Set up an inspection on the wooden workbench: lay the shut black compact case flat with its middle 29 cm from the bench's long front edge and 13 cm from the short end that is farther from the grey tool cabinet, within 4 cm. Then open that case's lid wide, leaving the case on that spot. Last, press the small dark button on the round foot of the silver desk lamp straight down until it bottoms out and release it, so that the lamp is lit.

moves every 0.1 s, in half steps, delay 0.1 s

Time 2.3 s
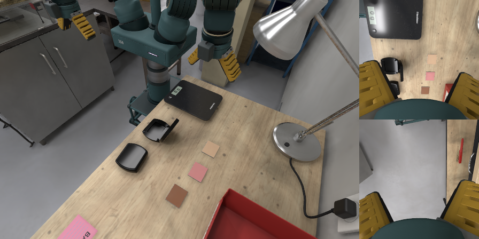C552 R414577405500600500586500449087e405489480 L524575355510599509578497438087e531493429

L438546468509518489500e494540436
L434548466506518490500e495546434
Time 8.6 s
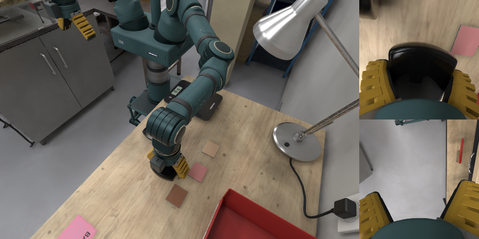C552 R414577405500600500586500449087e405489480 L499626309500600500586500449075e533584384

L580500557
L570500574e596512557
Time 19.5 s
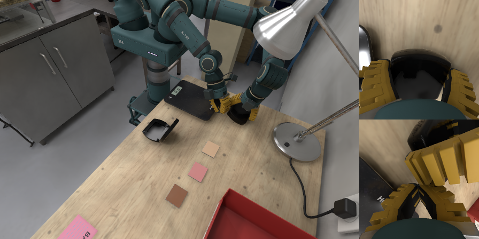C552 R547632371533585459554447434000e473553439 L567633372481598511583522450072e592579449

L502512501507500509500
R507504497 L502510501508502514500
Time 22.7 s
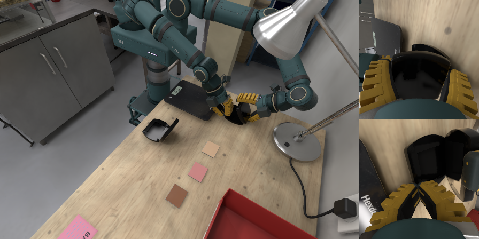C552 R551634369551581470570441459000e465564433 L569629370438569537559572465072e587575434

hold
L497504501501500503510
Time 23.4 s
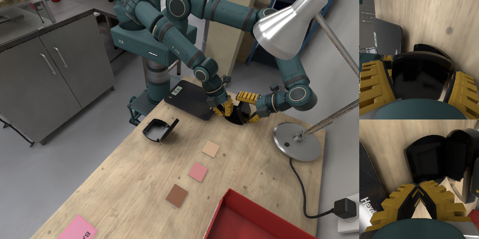C552 R551634369551581470569441459000e465564433 L569629371437569537559573465081e587576434

R498492499 L501506498493500500500
R496476502 L501508494479500497500
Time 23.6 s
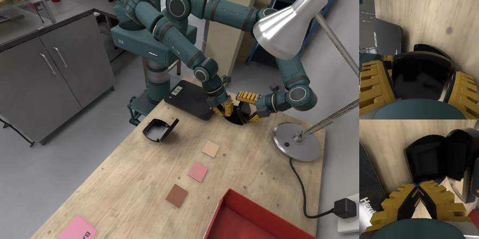C552 R551634369551581470569441459000e465564433 L569629371437569537559573464080e587576434

R500472500498500496500 L499506490469500493500
R508486495493500489500 L498502487464498490500
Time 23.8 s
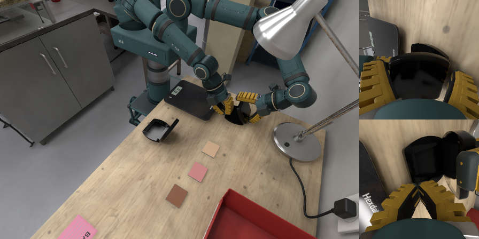C552 R551631370551581470569441459000e464562433 L569629370439573530561568458080e588575436

R511500493491500483500 L499496490464496490495
R515500495490500482500 L499490497464494490500
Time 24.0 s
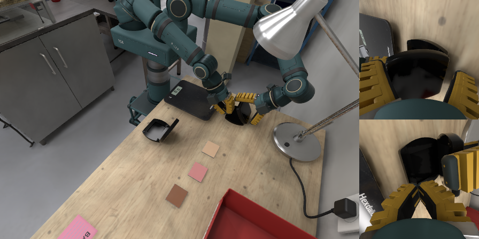C552 R552630369555577468566436461000e464561433 L569630369441579520563559450082e590574440

R515502495492500486500 L497488501464494490489
R513512494495500492500 L496486502464492490500
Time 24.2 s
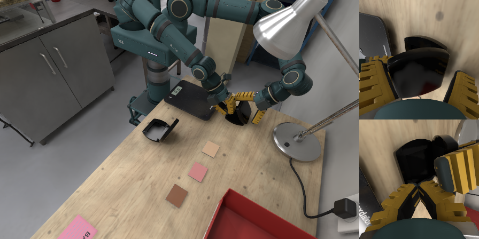C552 R554630369560572465562431463000e463561433 L568628369444583508566550445082e592572446

R509516493 L496488502464490490483
R504516498 L495490504463490492500
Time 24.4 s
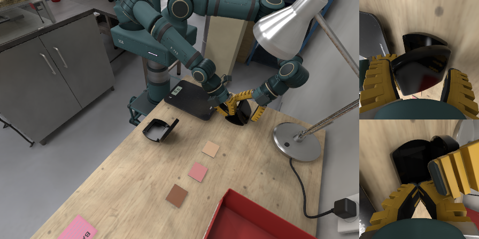C552 R555632368561571464561429464000e463563433 L568627369447585495570540441068e593571453

R500514500 L496490507465488493493e506510564
L497492505467486492500e504512568
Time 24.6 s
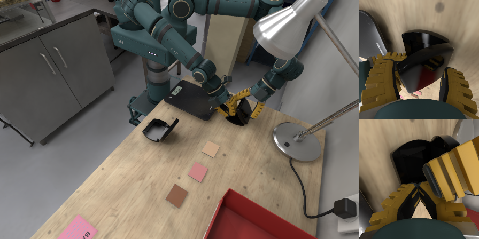C552 R555632367561570464560429464000e464564433 L567626370450585481573529438062e595570460

L493494503471488494492e499550560
L496496502476490493500e490610552
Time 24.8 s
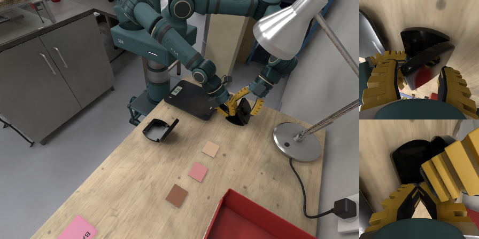C552 R555632367561570464560429464000e464564433 L567625370454583469577520439056e595571467

R500514500 L501498503481490493500e480630542
L502500504485488491493e474616531
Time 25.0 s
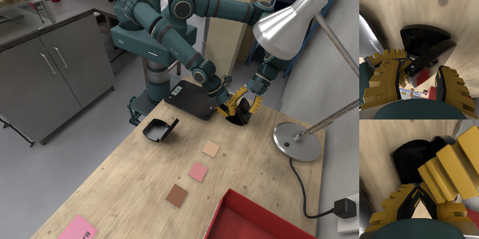C552 R555632368561570464560429464000e464564433 L566624371458581460580513441053e594582473

L500498504488486486500e473588521
L505492499490486485500e480556509
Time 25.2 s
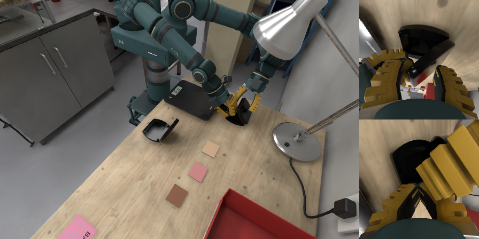C552 R555632367561570464560429464000e464564433 L567624371463581454583506444048e592595476

L523486485e494518494
L537482478e505492480
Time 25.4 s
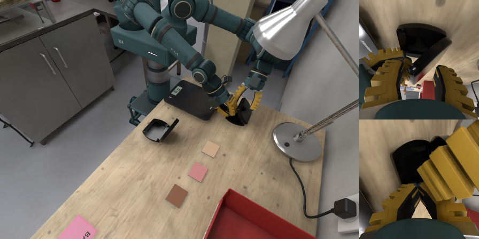C552 R555632368561570464560429464000e464564433 L567622371469581450585500448047e589601478

L541482473e507484476
L541488473e507484476
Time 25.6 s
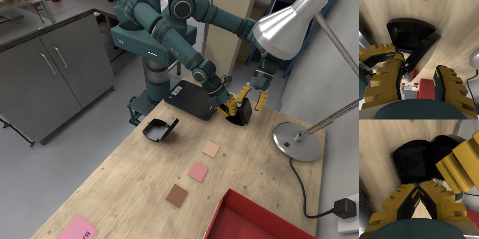C552 R555632368561570464560429464000e464565433 L572620369469581450585500448047e590601476

L540492475e504490477
L539498477
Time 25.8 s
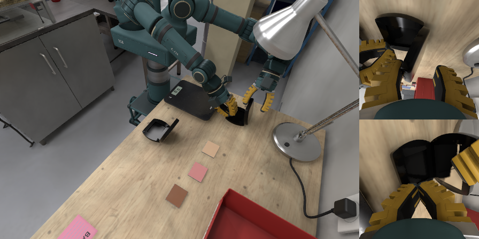C552 R555632367561570463560429464000e464564433 L576619366469581450585500448047e590599473

L535504477
L530508481
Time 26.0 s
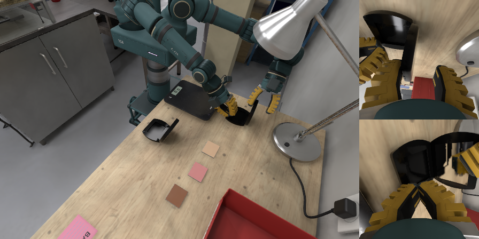C552 R555632367561570463560429464000e464564433 L580619364469581450585501448047e591598471

L520510486
L512508491
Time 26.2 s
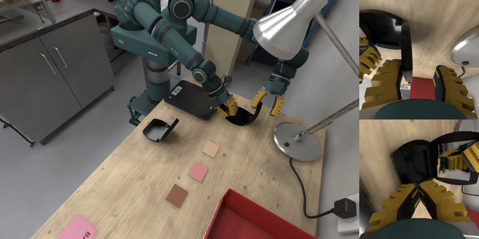C552 R555632367561570463560429464000e464564433 L583620362469581450585501448047e591598469

L508504495
hold
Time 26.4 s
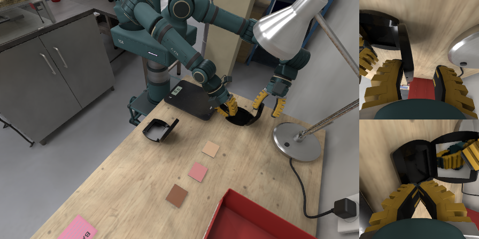C552 R555632368561570463560429464000e464564433 L584620361469581450585500448047e591598468

hold
hold
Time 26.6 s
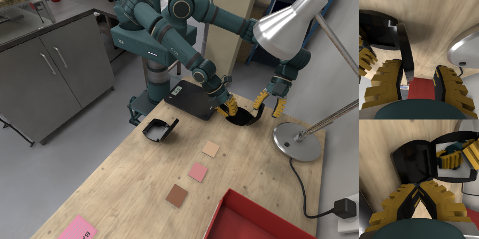C552 R555632368561570464560429464000e464564433 L584620361469581450585500448047e591598468

hold
hold
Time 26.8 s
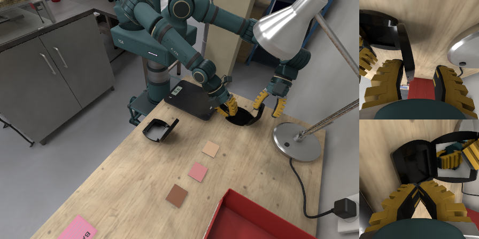C552 R555632368561570464560429464000e464564433 L584620361469581450585500448047e591598468

L501502498
hold
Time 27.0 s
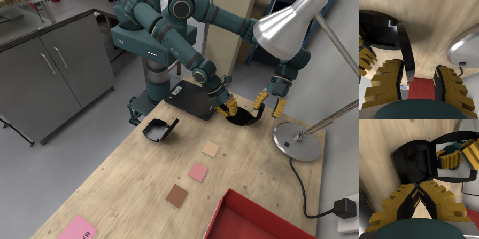C552 R555632368561570464560429464000e464564433 L584620361469581450585500448047e591598468

hold
L500486500
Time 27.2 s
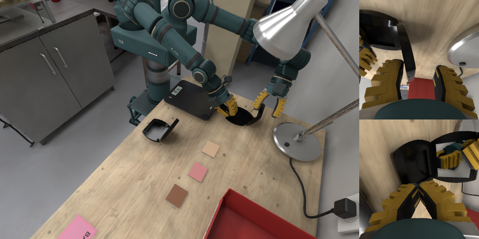C552 R555632368561570464560429464000e464564433 L584620361469581450585500448047e591598468

L501470503500500500495
L508464495e504484493
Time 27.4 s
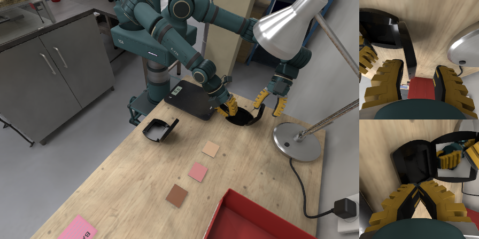C552 R555632368561570464560429464000e464564433 L584618361469581450585500448047e591597468

R500512500 L516468481500500500486e503486479
R497500501 L528484461e502484457
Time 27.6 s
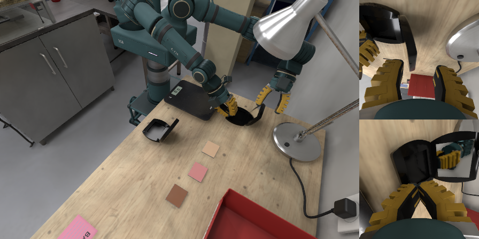C552 R555632368561570464560429464000e464564433 L585614361469581450585500448046e592595467

R491486504502500501519 L536500443503500499482e499484439
R473466510 L527516430504502498500e494488424
